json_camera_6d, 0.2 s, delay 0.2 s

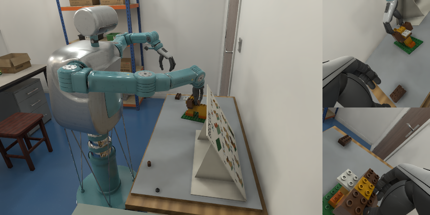R 204 -39 1210, 2 88 48, 43 -44 79, 26, tips 15 25 124, 21 66 125, 4 66 126. L 35 -258 1424, 3 88 46, -90 -17 39, 43, tips 15 -18 124, 21 -76 125, 4 -76 125. Base. Camera 659, -4 -88 -47
{"right": {"position": [0.204, -0.039, 1.210], "rotation": [-0.903, -0.185, 0.388, 0.429, -0.440, 0.789], "gripper": 0.026, "thumb": [0.015, 0.025, 0.124], "index": [0.021, 0.066, 0.125], "middle": [0.004, 0.066, 0.126]}, "left": {"position": [0.035, -0.258, 1.424], "rotation": [-0.428, 0.432, -0.793, -0.903, -0.173, 0.393], "gripper": 0.043, "thumb": [0.015, -0.018, 0.124], "index": [0.021, -0.076, 0.125], "middle": [0.004, -0.076, 0.125]}, "base": [0.000, 0.000, 0.000]}

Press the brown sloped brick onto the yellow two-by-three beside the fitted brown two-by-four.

{"right": {"position": [0.203, -0.030, 1.215], "rotation": [-0.903, -0.185, 0.387, 0.428, -0.440, 0.789], "gripper": 0.011, "thumb": [0.017, 0.048, 0.118], "index": [0.021, 0.051, 0.121], "middle": [0.004, 0.057, 0.123]}, "left": {"position": [0.035, -0.258, 1.425], "rotation": [-0.428, 0.433, -0.793, -0.903, -0.173, 0.393], "gripper": 0.043, "thumb": [0.015, -0.017, 0.124], "index": [0.021, -0.075, 0.125], "middle": [0.004, -0.076, 0.125]}, "base": [0.000, 0.000, 0.000]}
